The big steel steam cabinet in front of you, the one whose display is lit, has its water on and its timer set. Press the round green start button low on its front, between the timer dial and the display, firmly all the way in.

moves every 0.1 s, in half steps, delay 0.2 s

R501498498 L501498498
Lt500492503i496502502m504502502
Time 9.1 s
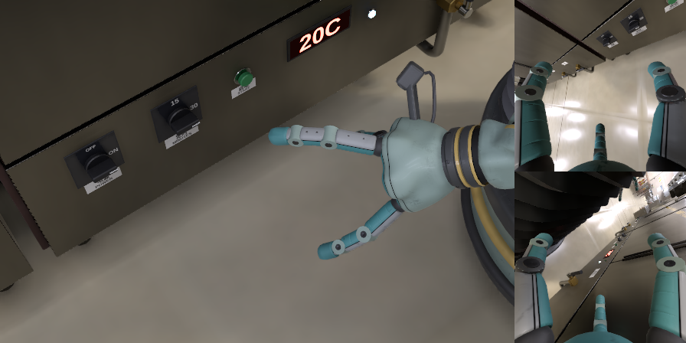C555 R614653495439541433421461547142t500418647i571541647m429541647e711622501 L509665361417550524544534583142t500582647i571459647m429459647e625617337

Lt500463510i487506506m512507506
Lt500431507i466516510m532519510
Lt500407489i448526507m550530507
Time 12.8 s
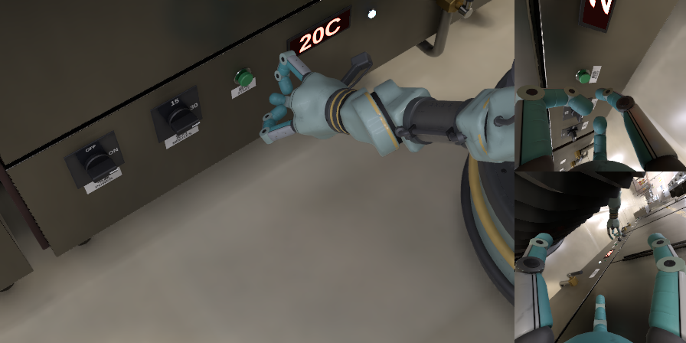C555 R613653495439541433421461547142t500418647i571541647m429541647e711622501 L497710426442554561577562517009t500500647i516490608m484490608e568629356

hold
hold
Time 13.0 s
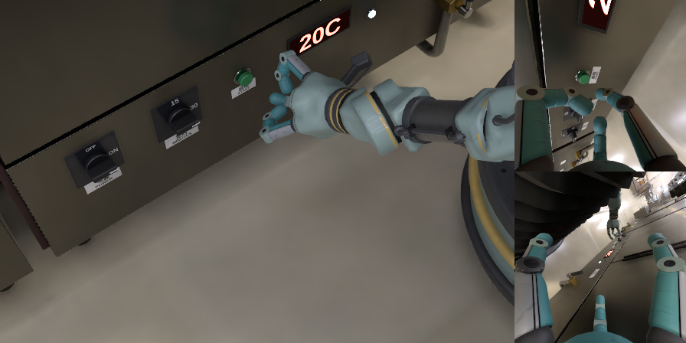C555 R613653495439541433421461547142t500418647i571541647m429541647e711622501 L497710426442555561577562517009t500500647i516490608m484490608e568629356

hold
hold
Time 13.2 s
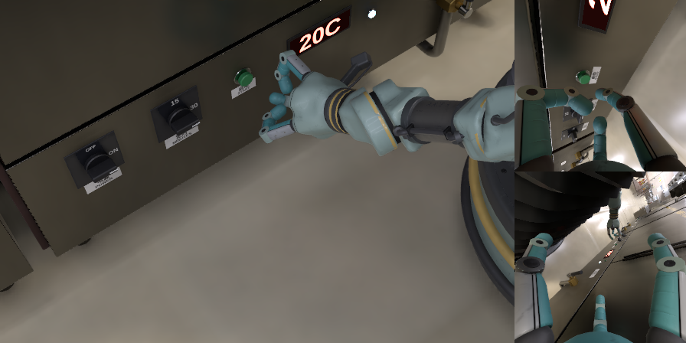C555 R613653495439541433421461547142t500418647i571541647m429541647e711622501 L497709426443554561577562517009t500500647i516490608m484490608e567629356

hold
L501496498
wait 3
L484498510
L469500523
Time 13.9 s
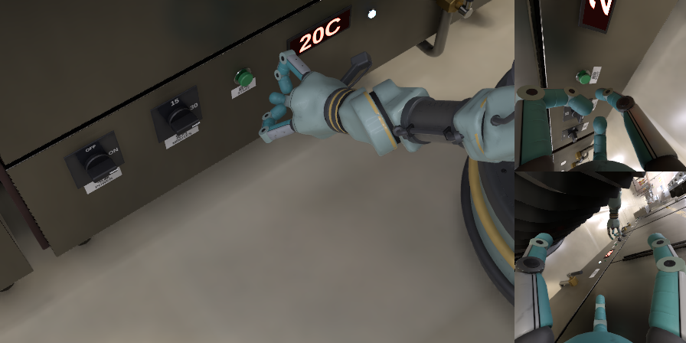C555 R613653495439541433421461547142t500418647i571541647m429541647e711622501 L497709426443554561577562517009t500500647i516490608m484490608e567629356

L455500534
L455502540
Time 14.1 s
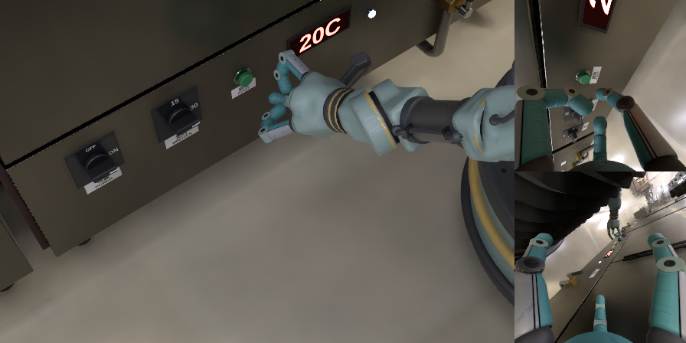C555 R614653495439541433421461547142t500418647i571541647m429541647e711622501 L495709427443554561577562517009t500500647i516490608m484490608e566629357

L460500537
L469498536
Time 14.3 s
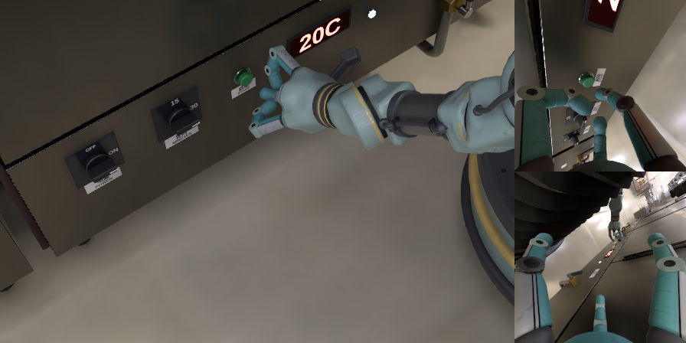C555 R613653495439541433421461547142t500418647i571541647m429541647e711622501 L491710431443554561577562517009t500500647i516490608m484490608e562629361

L477494532
L484490530
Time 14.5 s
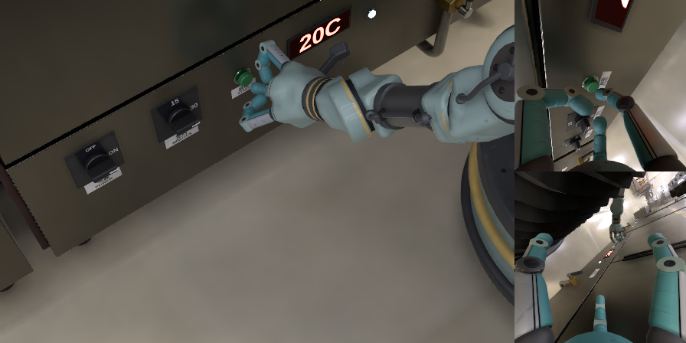C555 R613653495439541433421461547142t500418647i571541647m429541647e711622501 L488710434443554561577562517009t500500647i516490608m484490608e559629364

L484486530
L481484532
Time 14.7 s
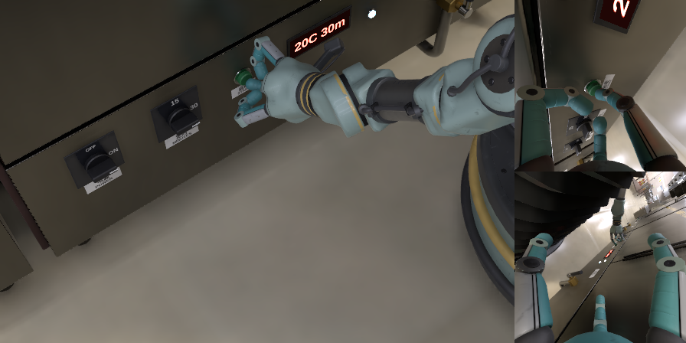C555 R613653495439541433421461547142t500418647i571541647m429541647e711622501 L487710435443555561577562516010t500499646i516490608m484490608e558629365

hold
L481482532
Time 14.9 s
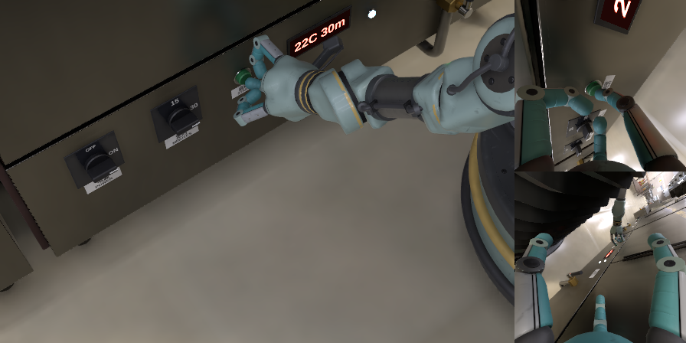C555 R614653495439541433421461547142t500418647i571541647m429541647e711622501 L487710435443556560577561516010t500499646i516490608m484490608e559629365

Lt500502502
hold
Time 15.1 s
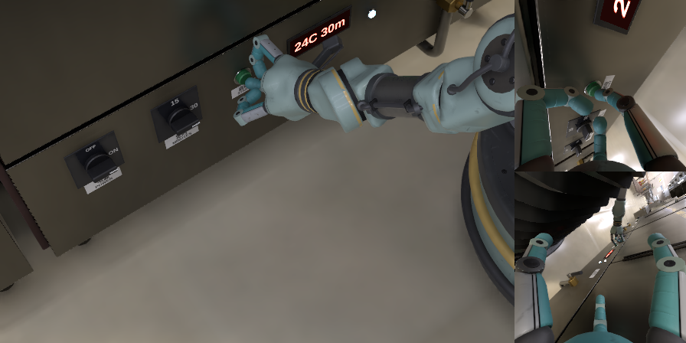C555 R614653495439541433421461547142t500418647i571541647m429541647e711622501 L487710435444557560578561515010t500499645i516490608m484490608e559629366

hold
L493482515t500503503
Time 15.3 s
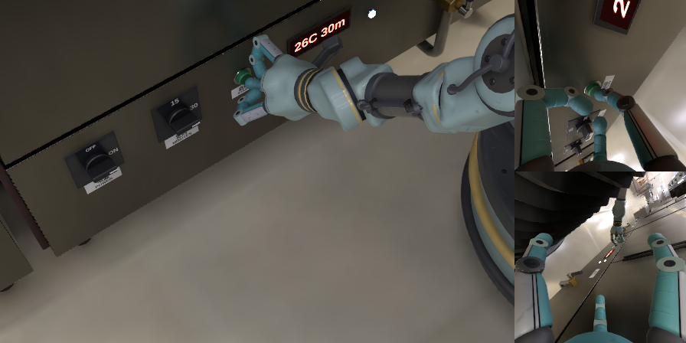C555 R614653495439541433421461547142t500418647i571541647m429541647e711622501 L487711435444557560578561515010t500499645i516490608m484490608e559629366

L508482494
L529480463t500503503
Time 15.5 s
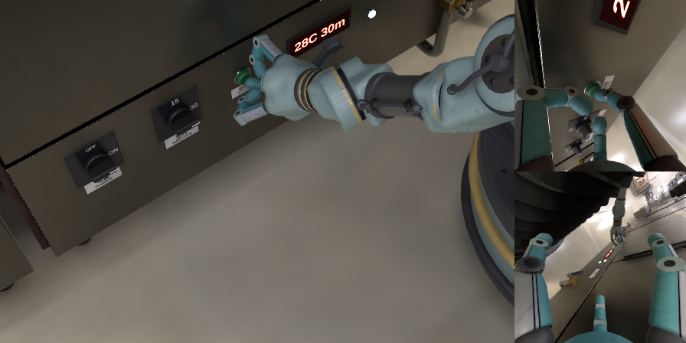C555 R614653495439541433421461547142t500418647i571541647m429541647e711622501 L487710435444557560578561515010t500499645i516490608m484490608e559629365

L552482431
L569480405
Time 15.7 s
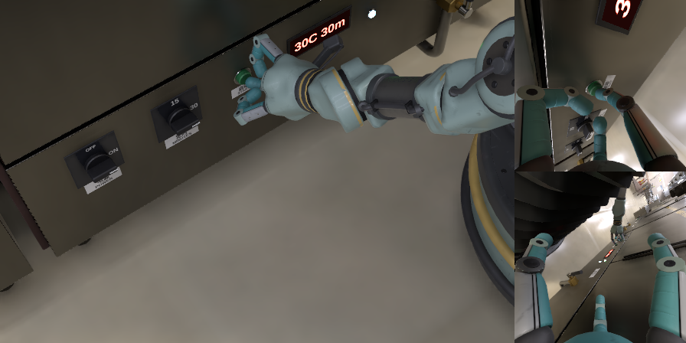C555 R613653495439541433421461548142t500418647i571541647m429541647e711622501 L488710435443556561577561516009t500500647i516490608m484490608e559629365

L577476388t500499499
L576466390t500498498
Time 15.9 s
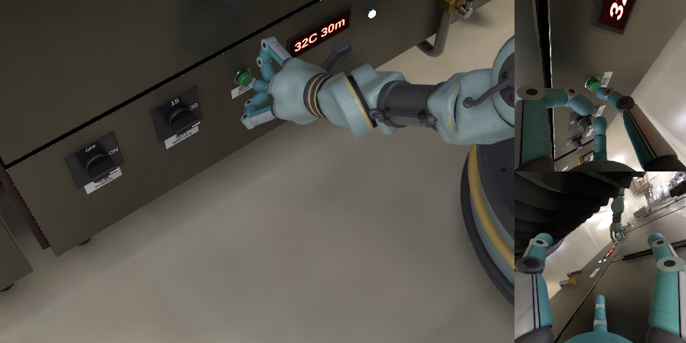C555 R613653495439541433421461548142t500418647i571541647m429541647e711622501 L492708430443555561577561517010t500502648i516490608m484490608e562629361

L572458395
L560458414
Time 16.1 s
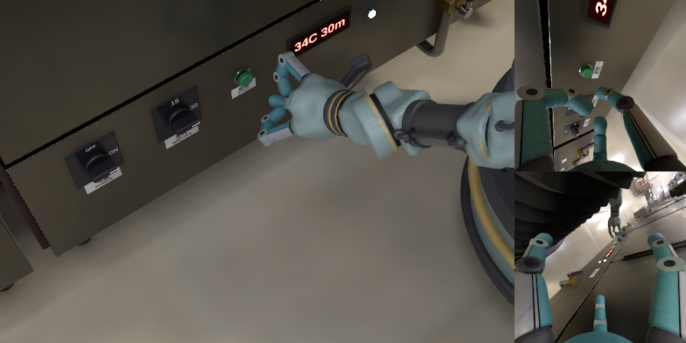C555 R614653495439541433421461547142t500418647i571541647m429541647e711622501 L499706419443555561577562517010t500501647i516490608m484490608e571626348

L547460435
R501498503 L527472465
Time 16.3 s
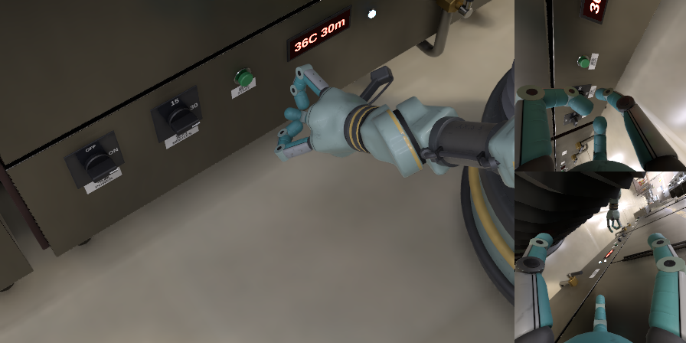C555 R613653495439541433421461547142t500418647i571541647m429541647e711622501 L505703411443555561577562517009t500500646i516490608m484490608e576623340

hold
L504492495
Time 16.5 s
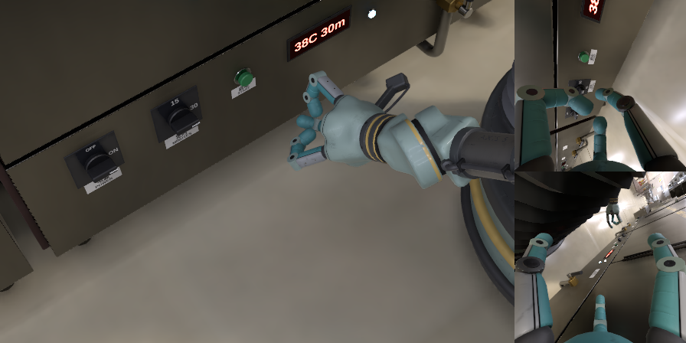C555 R613653495439541433421461547142t500418647i571541647m429541647e711622501 L507700407443555561577562517009t500500646i516490608m484490608e579620336

hold
hold
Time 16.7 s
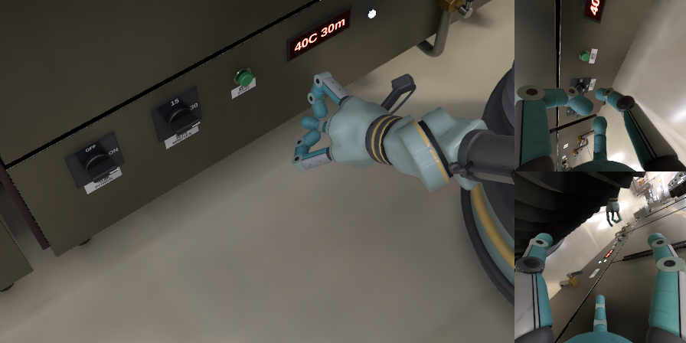C555 R613653495439541433421461547142t500418647i571541647m429541647e711622501 L508700407443555561577562517009t500500646i516490608m484490608e579620335

hold
Lt500504502i501500504m499500504
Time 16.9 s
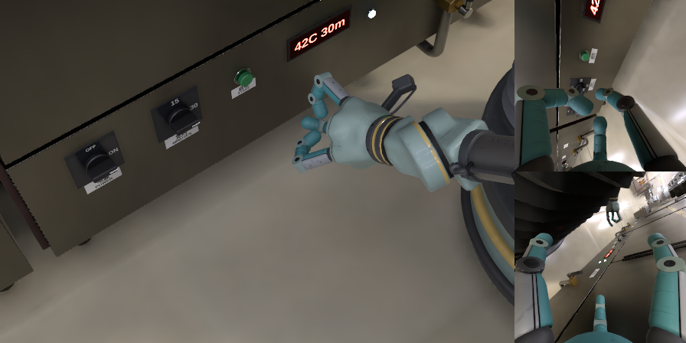C555 R613653495439541433421461547142t500418647i571541647m429541647e711621501 L508700406443555561577562517009t500500646i516490608m484490608e579620335

Lt500524507i508495521m491495521
Lt500550508i529483537m471483537
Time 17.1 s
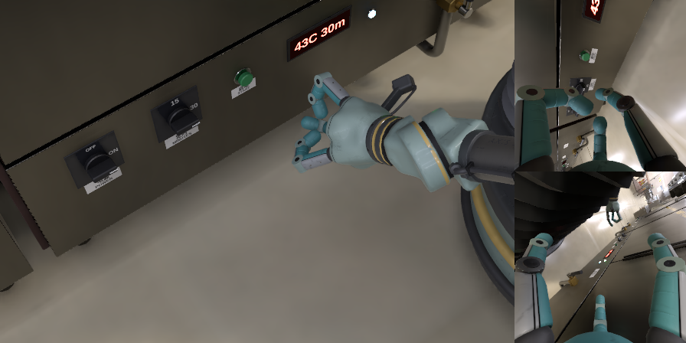C555 R613653495439541433421461547142t500418647i571541647m429541647e711621501 L508699406443554561577562517010t500500647i517490609m484490609e579620335

Lt500568501i543475534m456475534
Lt500560494i546473519m454473519
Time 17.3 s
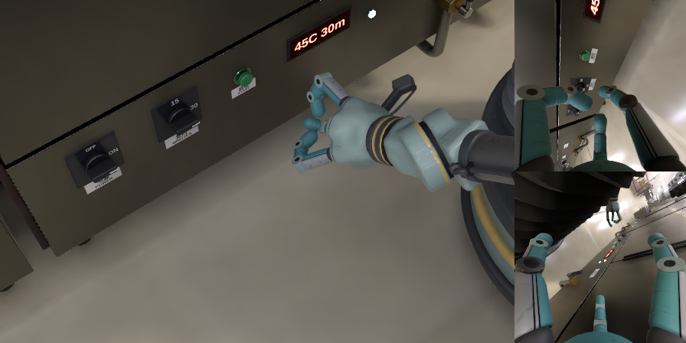C555 R613653495439541433421461547142t500418647i571541647m429541647e711621501 L508700406443554561577562517035t500522653i524486628m476486628e579620335

Lm469482504
Lt500516494i515491498m485491498
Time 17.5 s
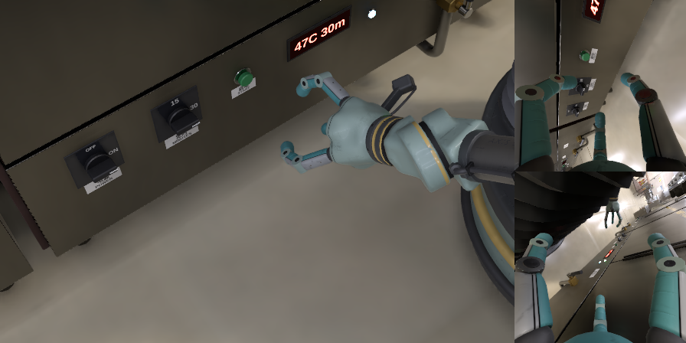C555 R613653495439541433421461547142t500418647i571541647m429541647e711621501 L508700406443554561577562517114t500566652i556468648m444468648e579620335

hold
Li502499499
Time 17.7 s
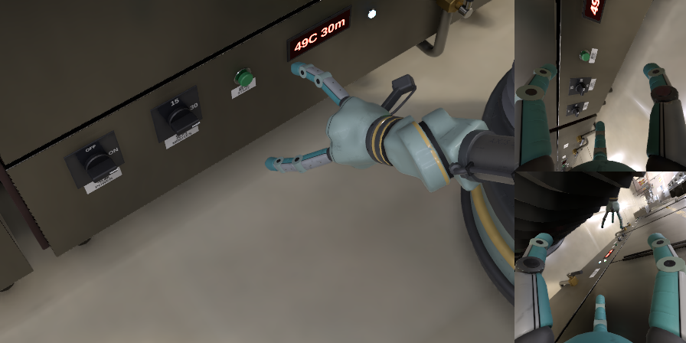C555 R613653495439541433421461547142t500418647i571541647m429541647e711621501 L508700406443554561577562517142t500580648i569460647m430460647e579620335

hold
hold
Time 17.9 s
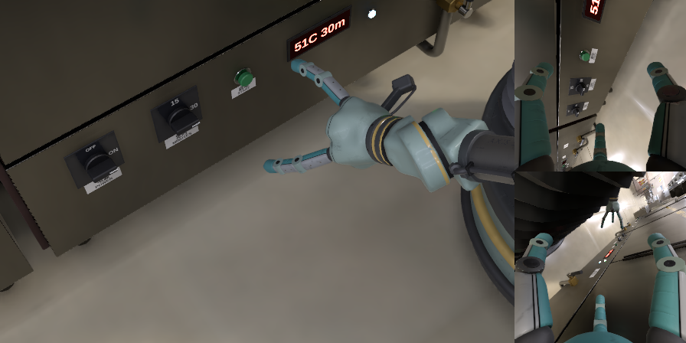C555 R614653495439541433421461547142t500418647i571541647m429541647e711621501 L508700406443554561577562517142t500581647i570459646m429459647e579620335

hold
hold
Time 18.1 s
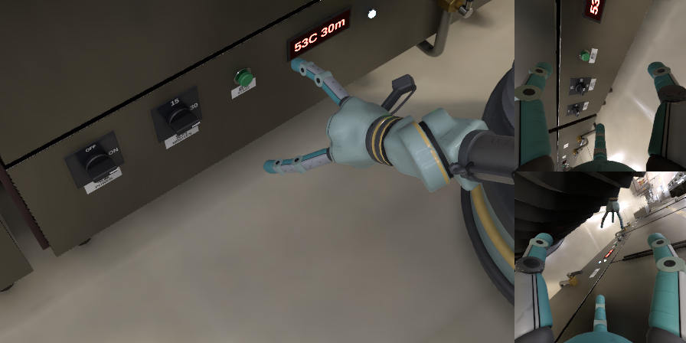C555 R614653495439541433421461547142t500418647i571541647m429541647e711621501 L508700406443554561577562517142t500582646i571459646m429459646e579620335

hold
hold
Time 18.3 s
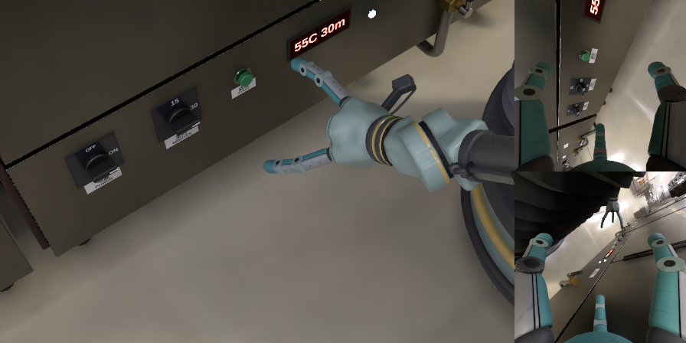C555 R613653495439541433421461547142t500418647i571541647m429541647e711621501 L508700406443554561577562517142t500582646i571459646m429459646e579620335

hold
hold
